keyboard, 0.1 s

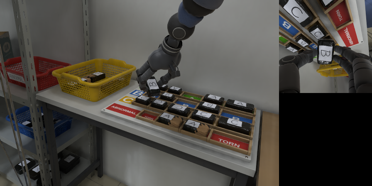R 64 286 767, -21 85 49, -92 -1 -39, 44, tips 0 -34 176, 15 32 178, -15 32 178. Base. Camera 398, 2 39 92, 100 -5 0

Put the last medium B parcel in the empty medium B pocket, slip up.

> d11 f1 w3 k2 q3 l2 x15
